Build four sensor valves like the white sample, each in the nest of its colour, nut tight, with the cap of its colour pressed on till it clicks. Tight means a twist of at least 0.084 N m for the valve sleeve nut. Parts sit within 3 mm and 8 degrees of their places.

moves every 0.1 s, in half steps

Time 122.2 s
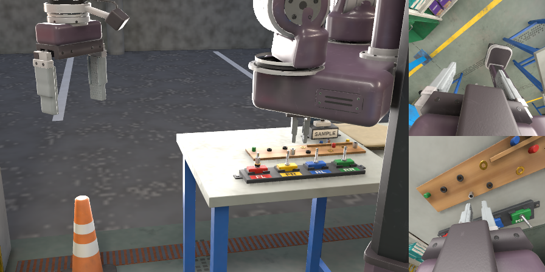C519 R576627604499600499600501501023e573500611 L446555443501600500554499584094e495449451

R608514571502462496500
R608512567502474498500
R603512557502484498500
R589508548502492498500
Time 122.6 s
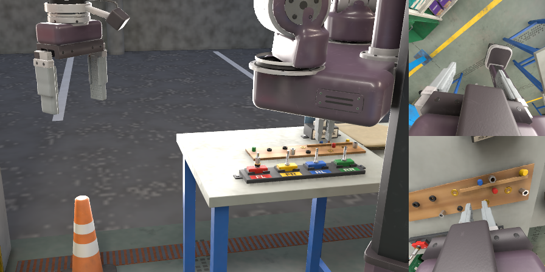C519 R599630617499600500598501518023e595503613 L446555443501600500554499584094e495449451

R573506538502494498500
R549504525
R528502517500498500500
R514500510
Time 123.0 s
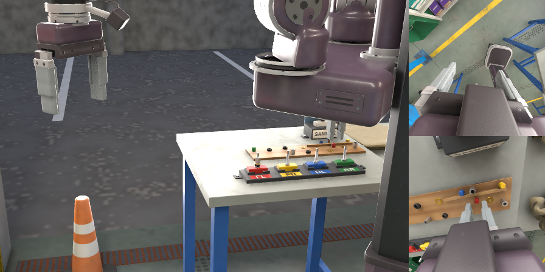C519 R608631622500600500598500521023e604505612 L446555443501600500554499584094e495449451

hold
hold
hold
hold
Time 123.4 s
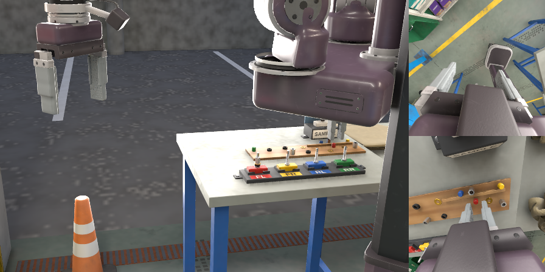C519 R608631622500600500598500521023e604505612 L446555443501600500554500584094e495449451

hold
R500498498
hold
R500498498
hold
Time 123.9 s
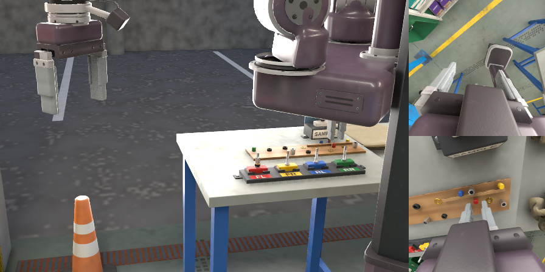C519 R608631622500600500598500521023e604505612 L446555443501600500554500584094e495449451

hold
R500498498500500500494
hold
hold
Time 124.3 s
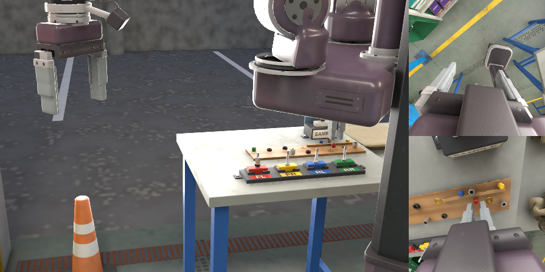C519 R608631622500600500598500521017e604505612 L446555443501600500554500584094e495449451

hold
R500502498
R500514498
R498528496
R498532496500498500500
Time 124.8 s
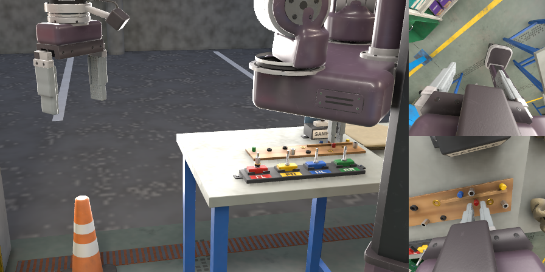C519 R608635622500600500598500521017e604508612 L446555443501600500554500584094e495449451

R498526496
R500512498
hold
hold
